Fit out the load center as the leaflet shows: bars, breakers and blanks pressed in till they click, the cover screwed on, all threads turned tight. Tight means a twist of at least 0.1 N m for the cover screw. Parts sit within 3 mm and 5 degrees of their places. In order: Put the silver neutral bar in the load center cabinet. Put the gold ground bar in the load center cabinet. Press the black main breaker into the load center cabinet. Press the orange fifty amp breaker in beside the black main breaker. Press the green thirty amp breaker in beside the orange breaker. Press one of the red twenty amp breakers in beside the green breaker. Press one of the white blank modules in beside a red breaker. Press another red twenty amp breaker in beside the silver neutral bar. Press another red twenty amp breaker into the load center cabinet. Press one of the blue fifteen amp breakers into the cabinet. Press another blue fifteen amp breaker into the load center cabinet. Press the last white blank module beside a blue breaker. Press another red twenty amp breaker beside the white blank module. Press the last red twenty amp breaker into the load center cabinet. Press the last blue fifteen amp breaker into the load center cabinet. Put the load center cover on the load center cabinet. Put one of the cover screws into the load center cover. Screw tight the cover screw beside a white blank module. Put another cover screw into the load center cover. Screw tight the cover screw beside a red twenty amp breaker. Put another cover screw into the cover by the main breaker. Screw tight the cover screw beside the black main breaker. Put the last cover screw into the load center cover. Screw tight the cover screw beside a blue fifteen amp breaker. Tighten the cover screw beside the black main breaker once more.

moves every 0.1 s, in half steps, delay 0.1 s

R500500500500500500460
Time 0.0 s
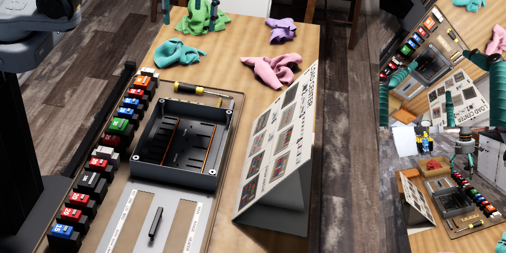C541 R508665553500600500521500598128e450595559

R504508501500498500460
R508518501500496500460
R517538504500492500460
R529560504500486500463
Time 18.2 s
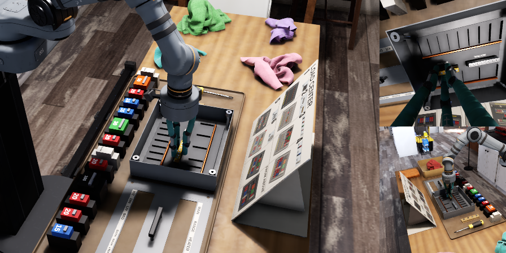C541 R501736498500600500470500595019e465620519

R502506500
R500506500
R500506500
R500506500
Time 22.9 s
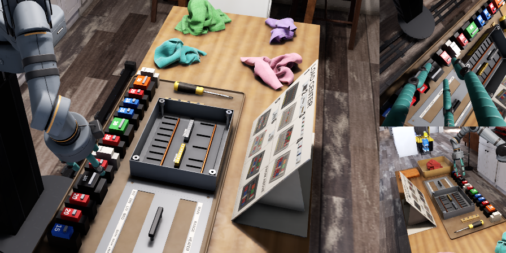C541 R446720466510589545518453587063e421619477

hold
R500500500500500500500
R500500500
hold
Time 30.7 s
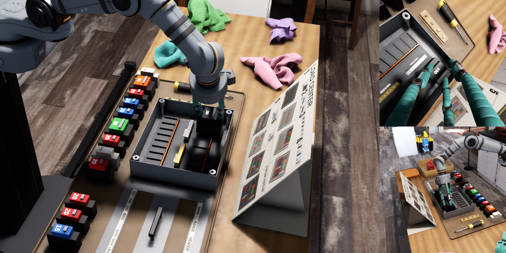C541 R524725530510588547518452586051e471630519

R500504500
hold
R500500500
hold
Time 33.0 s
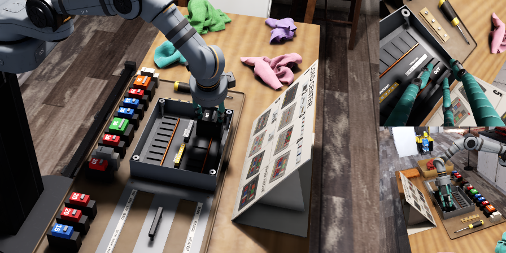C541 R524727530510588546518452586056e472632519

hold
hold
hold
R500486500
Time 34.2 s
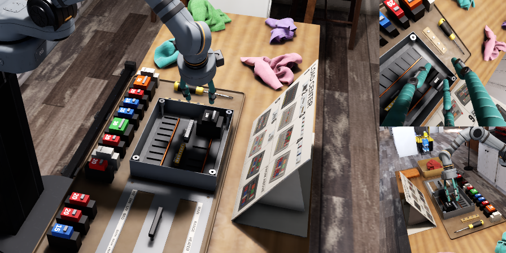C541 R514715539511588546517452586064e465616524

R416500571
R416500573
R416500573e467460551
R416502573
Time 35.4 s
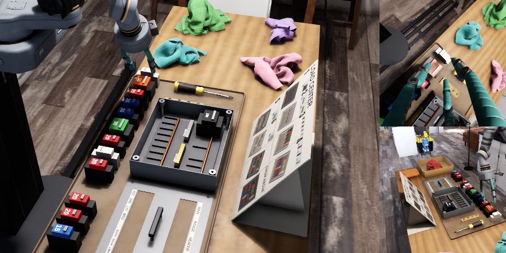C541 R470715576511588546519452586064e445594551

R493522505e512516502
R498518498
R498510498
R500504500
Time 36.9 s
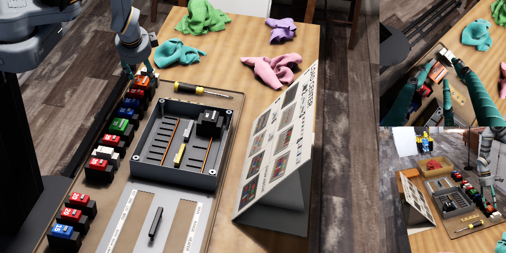C541 R470727577509588546519453586064e451604551

R500508500
hold
R500500500
hold
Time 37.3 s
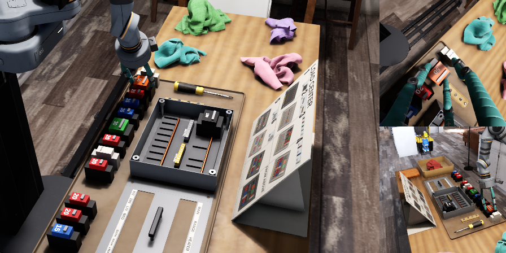C541 R470729577510588546519453586064e452606550

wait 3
R500502500500500500460
R500502500500500500460
R500502500500500500460
R500500500500500500460
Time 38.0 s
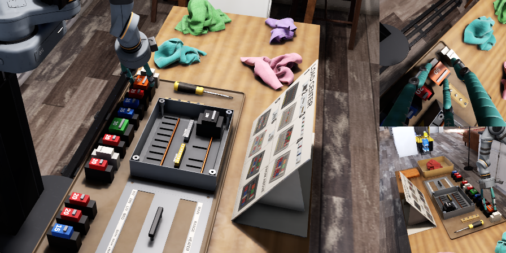C541 R470730577510588546519453586058e452607550

R500500500500500500460
R500500500500500500460
R500500500500500500460
R500498500
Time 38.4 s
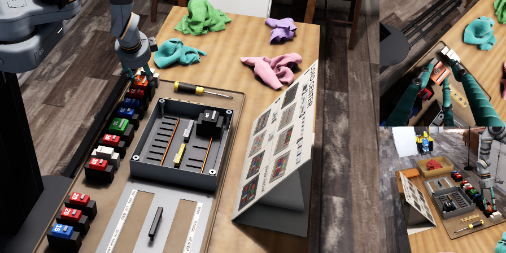C541 R470730577510588546519453586052e452607550

R500486500
R502468500e477476520
R505442493e460460530
R508422489e450450534
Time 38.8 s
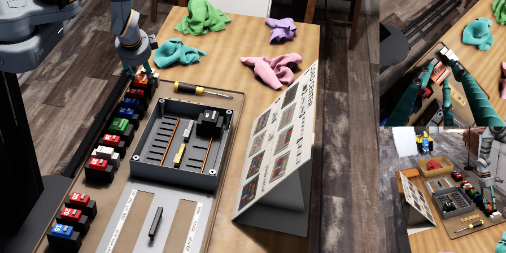C541 R470727577510588546519453586051e450604552

R520412473
R532416457
R545434439
R556456427
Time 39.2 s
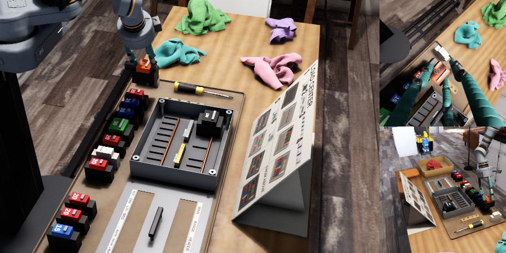C541 R475707570509589545519454587051e440594556

R563476418
R564492416
R564498416
R564500416
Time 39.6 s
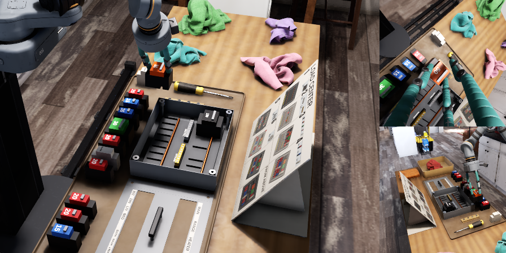C541 R487703555508588546519453586051e446597547

R564500416
R564500414
R566498413
R564498416
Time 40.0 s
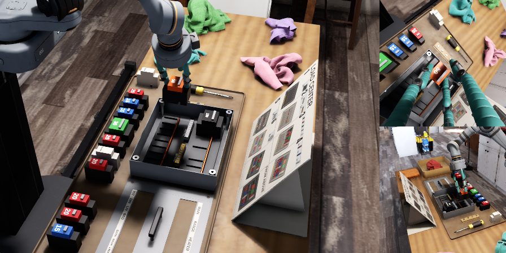C541 R503703534508588546519453586051e457609529

R563500418
R561506424
R554522441
R543542461
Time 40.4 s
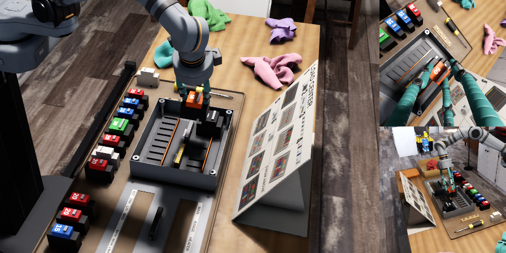C541 R516704517508588546519453586051e465624515

R528556488
R517562506
R508560515
R504552516
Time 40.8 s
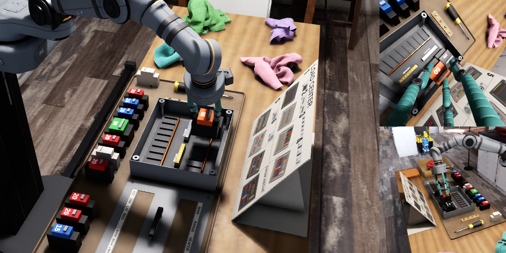C541 R521717515509588546519453586051e468634513

R501534510
R501518504
R500506502
hold
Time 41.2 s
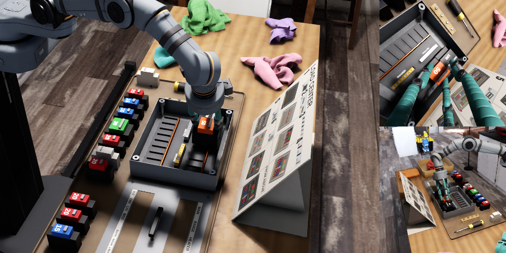C541 R521723517510588546519453586051e469636514

hold
hold
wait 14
R500502500
R500504502
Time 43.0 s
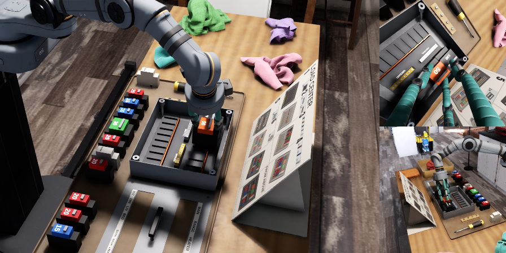C541 R522723517510588546519453586051e469636514

R500504502
R498504500
R498504500
R500504500
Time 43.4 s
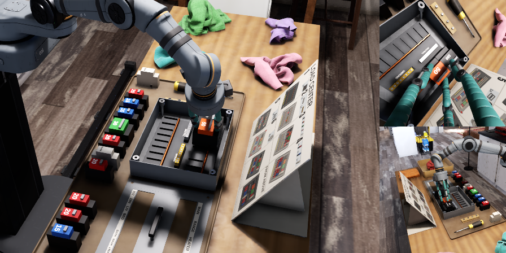C541 R522725517510588546519453586051e470636514

R500504500
R500504498
hold
hold
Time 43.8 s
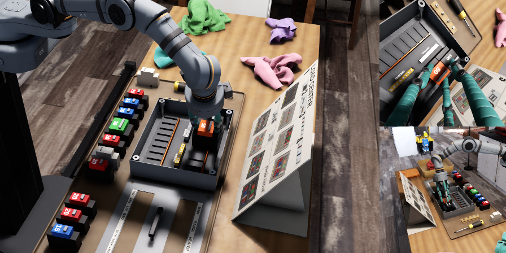C541 R522726517510588546519453586051e470637514

hold
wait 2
R500506500
R500512500
R500514500
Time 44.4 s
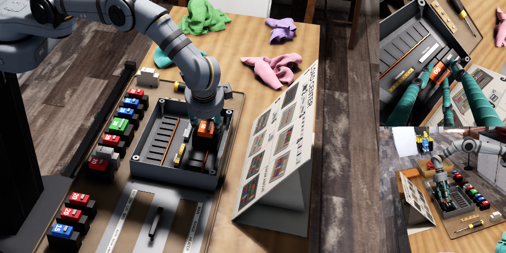C541 R522727517510588546519453586051e470638514

R500520500
R500522500
R500524500
hold
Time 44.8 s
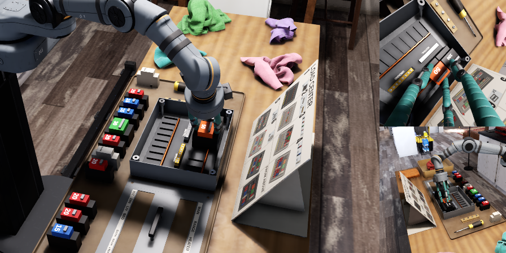C541 R522727517510588546519453586051e470638513

hold
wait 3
R500512500
R498500500500498500513
R498498500
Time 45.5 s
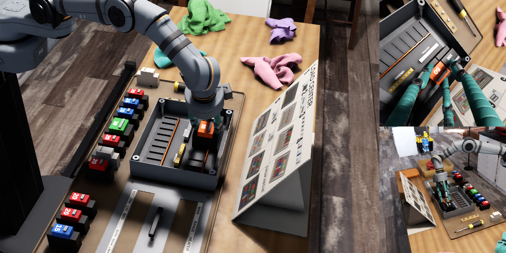C541 R522727517510588546519453586052e470638514

hold
hold
hold
hold
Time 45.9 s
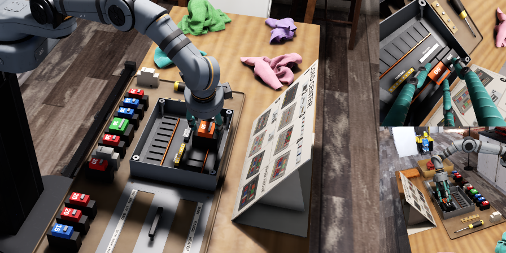C541 R521726517510588546518453586064e470638514

R502488500
R500472500
R500456500
R494448501
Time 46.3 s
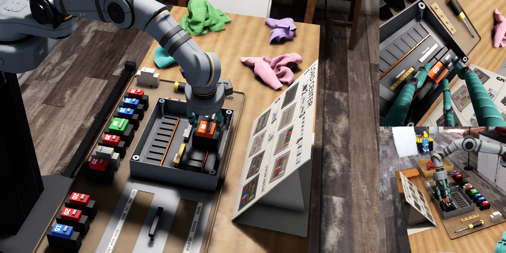C541 R522721517510588546518453586064e469634514

R478458501
R456476505
R430490508
R410496507
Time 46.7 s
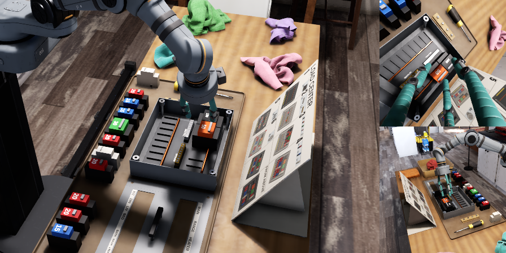C541 R515715517510588546518453586064e466627515

R398498507
R394500508e449454512
R396502509
R396502509
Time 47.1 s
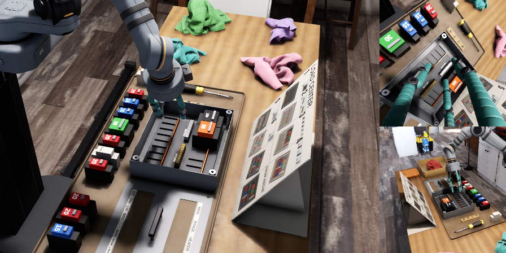C541 R493715519511588546518453586064e455614518

R396500507
R396502507
R404506508
R416508506500500502500
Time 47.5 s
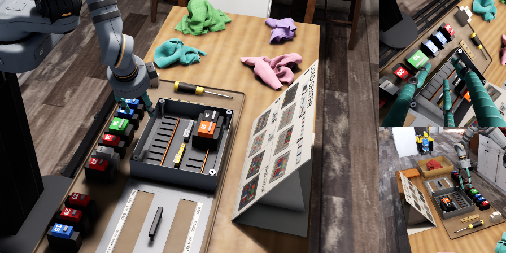C541 R471715521511588546518453586064e443606519

R434514504
R450518501
R470520500
R488516500
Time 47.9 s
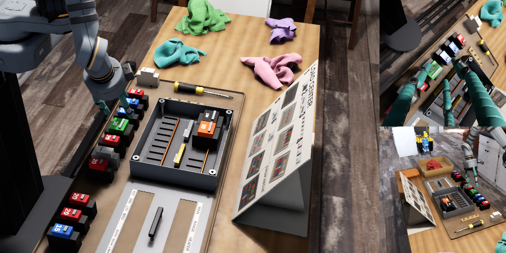C541 R457718522511588546518453586064e435604517

R498510500
hold
R500500500
hold
hold
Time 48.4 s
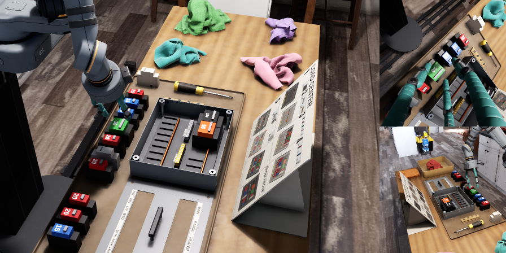C541 R457720522510588546519453586064e435605516

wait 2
R502512500
R502526500500500502500
R502536498
R502540498
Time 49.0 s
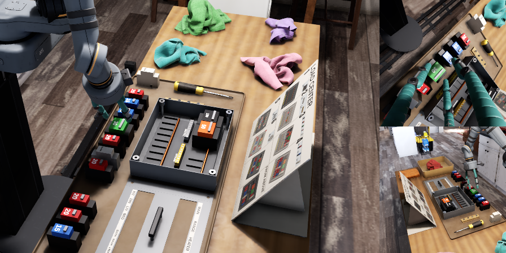C541 R457723522510588546519453586064e437608513

R500532500
R500520500
R500508500
hold
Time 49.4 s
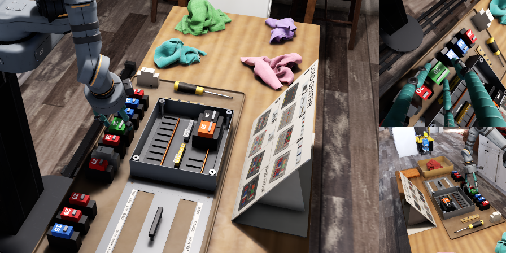C541 R457729521509588546519453586064e438611511

hold
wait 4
R500502500500500500460
R500502500500500500460
R500502500500500500460
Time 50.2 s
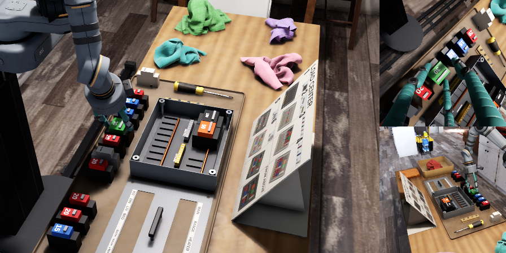C541 R457729521510588546519453586064e439611511

R500500500500500500460
R500500500500500500460
R500500500500500500460
R500500500500500500460
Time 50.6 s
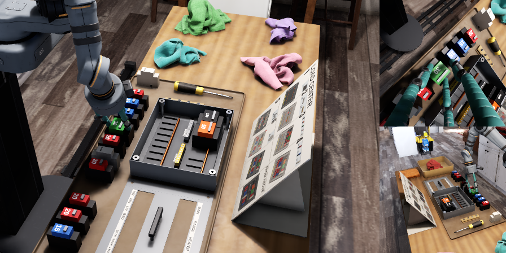C541 R457730521510588546519453586052e439612511

R500498502
R500486502
R502470500
R506446497
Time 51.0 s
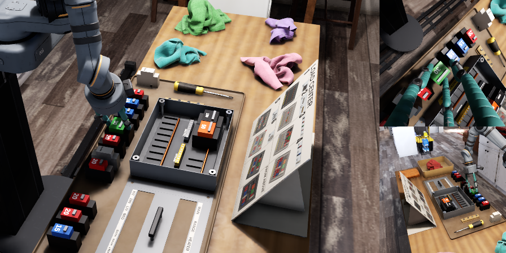C541 R458728521510588546519453586051e438609513

R515426494
R534420485
R555426478
R574444471
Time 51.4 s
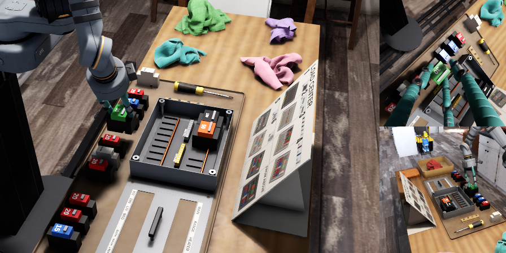C541 R463712519509589545519454587051e437602519

R586466465
R593484462
R595496460
R597500459
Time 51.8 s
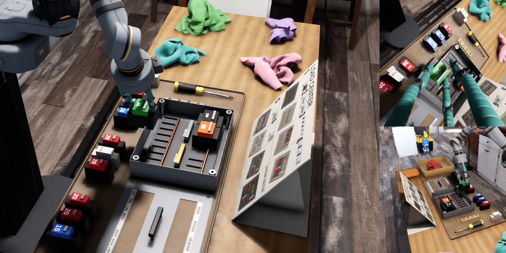C541 R479706513508588546519453586051e444606516

R597502461
R596506463
R592510464
R581520472
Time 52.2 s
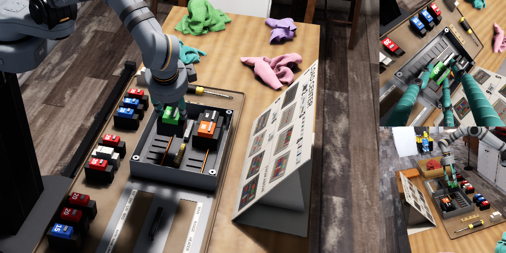C541 R500706505508588546519453586051e455618509

R570532481
R554546494
R541554502
R527554506499500496500
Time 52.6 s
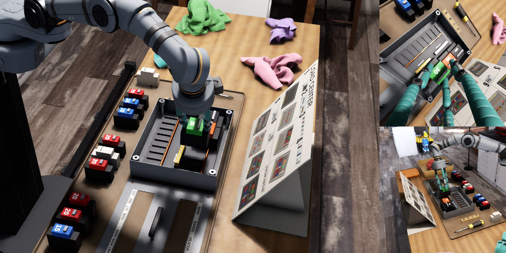C541 R514712501508588546519453586051e463635503

R515546508
R507534507
R503520506
R500508502
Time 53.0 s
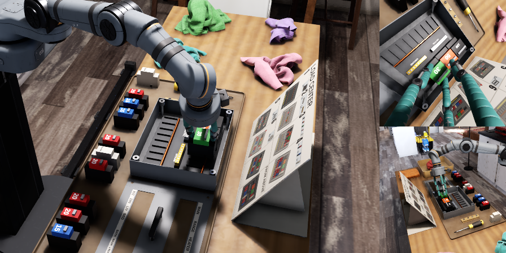C541 R518722503510588546518453586051e466642504

hold
R500500500
hold
hold
hold
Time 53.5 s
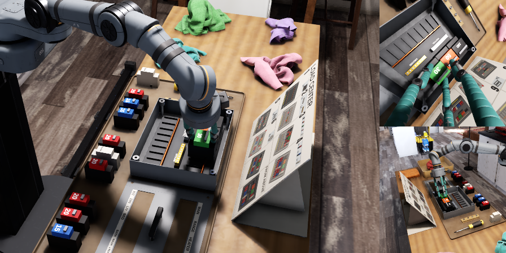C541 R519724504510588546518453586051e467642504

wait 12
R498500500
R498502500
R500502500
hold
R500502500
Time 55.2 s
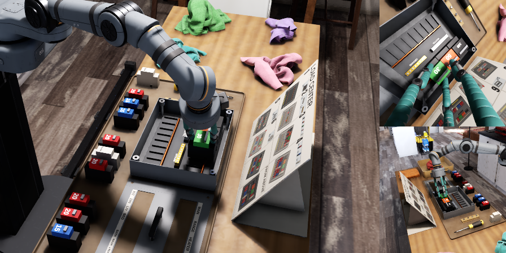C541 R519724504510588546518453586051e467642504

R498504500
R498504500
R500504498
hold
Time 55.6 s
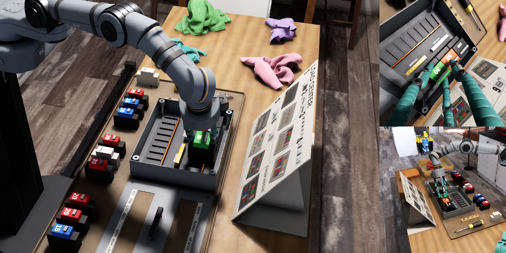C541 R518725504510588546518453586051e467643504

hold
R500498500
hold
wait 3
R500506500
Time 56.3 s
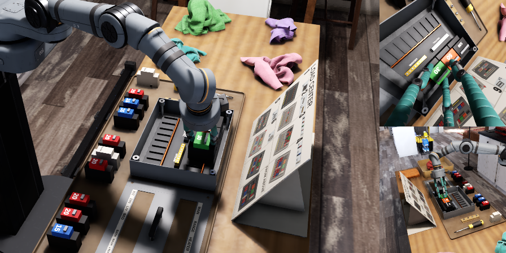C541 R519726504510588546518453586051e467643504

R500512500
R500514500
R500518500
R500520500
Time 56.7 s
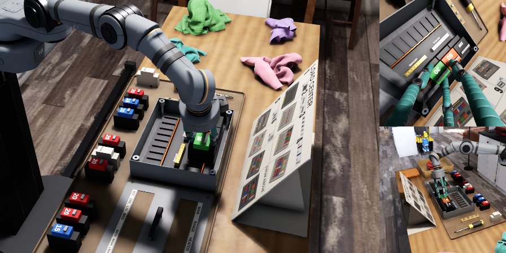C541 R519727504510588546518453586051e467644504

R500522500
hold
hold
R498520500502500500500
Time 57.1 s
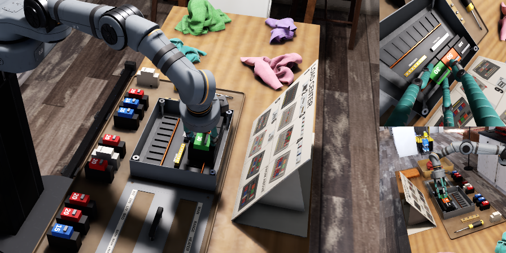C541 R519727504510588546519453586051e467645504

hold
hold
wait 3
R498510500
R498500500500500500513
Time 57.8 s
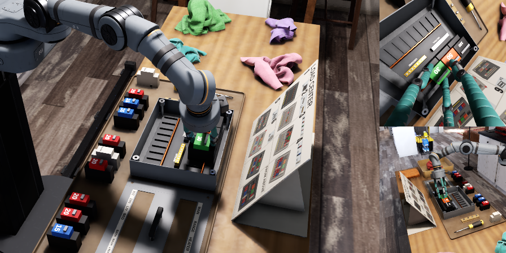C541 R519727504510588546519453586051e467645504

R498498500
hold
hold
hold
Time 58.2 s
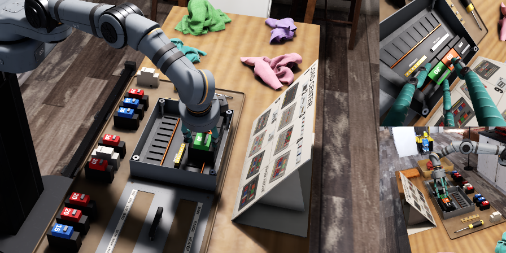C541 R518726504510588546519453586065e467644504

hold
R500488500
R500472500
R500448500
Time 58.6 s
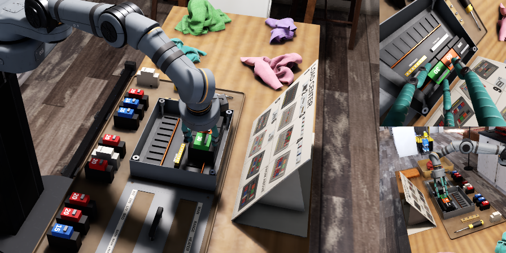C541 R519724504510588546519453586064e466642504

R498428500
R486426500
R467438499
R443460498e470438513
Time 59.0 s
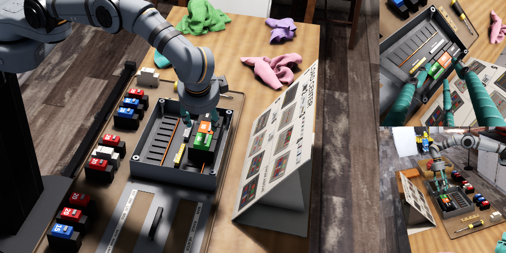C541 R515709503510588546519453586064e463630505

R419482498
R405496500
R398500495
R394500494
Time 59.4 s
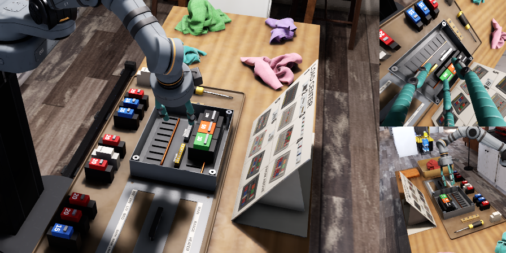C541 R499706503511588546519453586064e455620508

R394500496
R396502497
R394502496
R396502495
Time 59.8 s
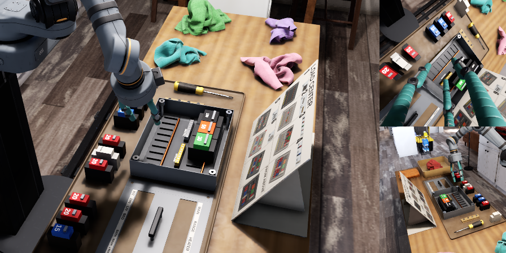C541 R476706502511588546518453586064e443609509

R400504495
R412512495501500504500
R431522496
R457534498
